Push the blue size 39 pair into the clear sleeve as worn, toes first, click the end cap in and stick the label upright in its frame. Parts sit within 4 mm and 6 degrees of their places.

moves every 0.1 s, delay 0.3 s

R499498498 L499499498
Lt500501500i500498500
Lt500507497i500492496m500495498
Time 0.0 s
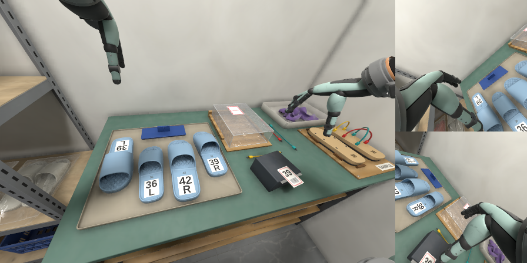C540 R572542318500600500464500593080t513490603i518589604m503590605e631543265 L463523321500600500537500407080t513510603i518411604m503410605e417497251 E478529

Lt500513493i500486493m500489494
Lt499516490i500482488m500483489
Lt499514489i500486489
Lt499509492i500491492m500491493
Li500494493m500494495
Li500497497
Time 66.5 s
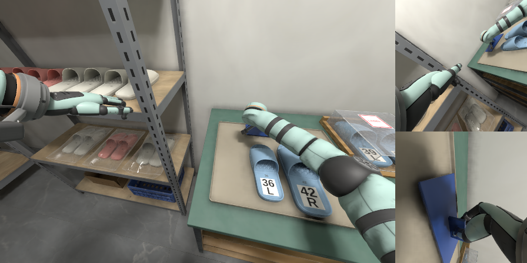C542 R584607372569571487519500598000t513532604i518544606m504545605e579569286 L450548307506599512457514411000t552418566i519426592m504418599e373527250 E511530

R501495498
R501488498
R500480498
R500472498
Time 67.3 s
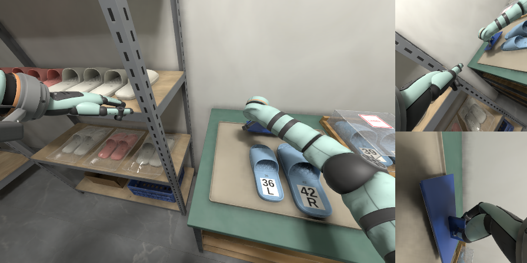C542 R584599371569571487519500598000t513533604i518544606m504545605e580566286 L450548307506599512457514411000t554419567i519432588m504429593e373527250 E511530

R501466498
R501476498
R501485498
R501493498
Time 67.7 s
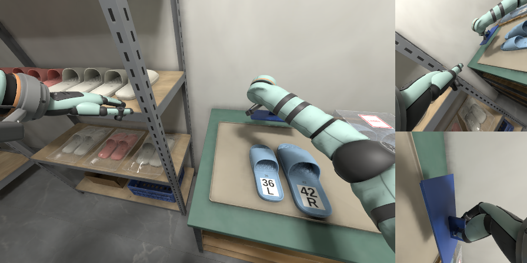C542 R584581372569572487519500598000t513533604i518544606m504545605e580557287 L450548307506599512457514411000t554419567i519432588m504429593e373527250 E511530

hold
hold
hold
B500497500
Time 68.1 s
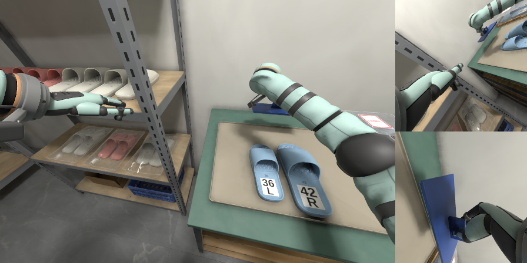C542 R584575372569571487519500598000t513532604i518544606m504545605e580554288 L450548307506599512457514411000t554419567i519432588m504429593e373527250 E511530

B501491500
B501484500
B501478500
B502472500
B502466500
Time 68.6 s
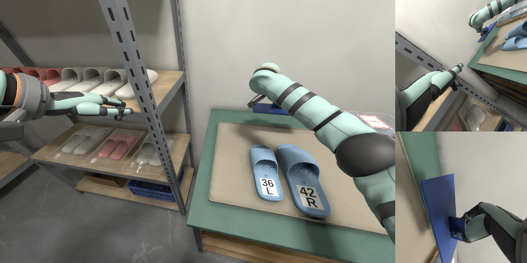C542 R584574372569571487519500598000t513532604i518544606m504545605e581554288 L451548307506599512457514411000t554419567i519432588m504429593e374527250 E511530

B502461500
B503456499
B503451499
B503446500
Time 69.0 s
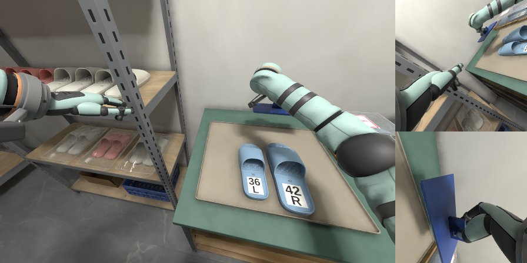C542 R584575371569571487519500598000t513532604i518544606m504545605e581554287 L451548307506599512457514411000t554419567i519432588m504429593e373527250 E511530

B503442500
B504439499
B504436499
B504433500
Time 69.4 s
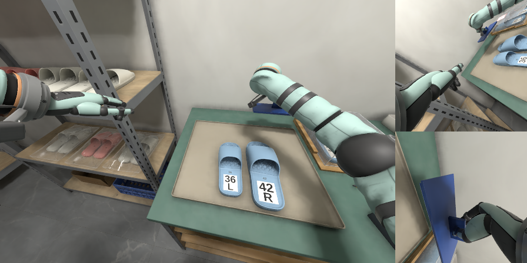C542 R584575371569571487519500598000t513532604i518544606m504545605e581554287 L451548307506599512457514411000t554419567i519432588m504429593e374527250 E511530

B504431500
B504430499
B504429499
B505428500
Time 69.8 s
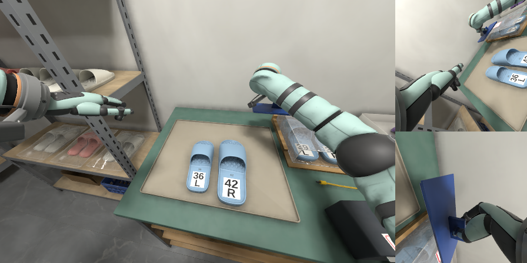C542 R584575371569571487519500598000t513532604i518544606m504545605e580554287 L451548307506599512457514411000t554419567i519432588m504429593e373527250 E511530

B505428500
B504429499
B504431499
B504433500
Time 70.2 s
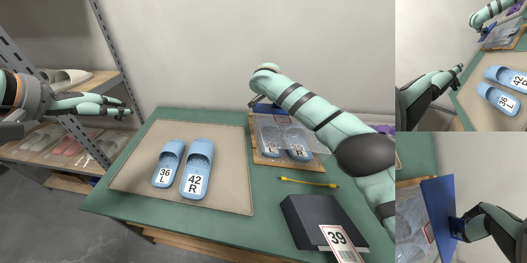C542 R584575372569571487519500598000t513532604i518544606m504545605e580554288 L450548307506599512457514411000t554419567i519432588m504429593e373527250 E511530

B504435500
B504438499
B504442499
B503446500
